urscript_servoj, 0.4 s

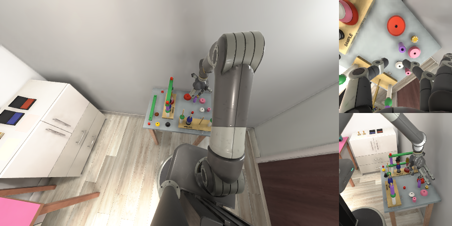R joints -22 40 -10 99 -4 50 36, 607 140 138, -1 0 -100, 74 -67 -1, 37, tips 0 -31 176, 30 122 160, 0 29 178, -30 121 160. Torso joints 770. Camera 2 177 870, 45 15 -88, 31 -95 0
servoj([-0.3792, 0.6917, -0.1711, 1.7233, -0.0650, 0.8785, 0.6250])
rq_move(193)
set_thumb([0.000, -0.031, 0.176])
set_index([0.030, 0.122, 0.160])
set_middle([0.000, 0.029, 0.178])
set_ring([-0.030, 0.121, 0.160])
set_torso([0.770])

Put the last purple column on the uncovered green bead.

servoj([-0.3760, 0.7962, -0.1895, 1.6271, -0.0235, 0.8569, 0.7075])
rq_move(194)
set_index([0.030, 0.126, 0.156])
set_ring([-0.030, 0.124, 0.157])
